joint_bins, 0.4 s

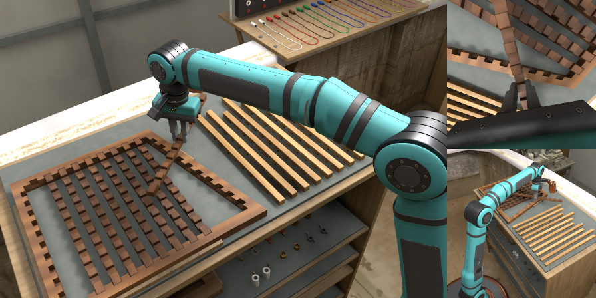R joints -35 14 81 0 85 70, 668 425 93, 0 -1 -100, 57 82 0, 17. Camera -143 564 788, 70 -22 -67, -32 -95 -2

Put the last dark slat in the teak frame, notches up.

103 136 117 127 130 108 1
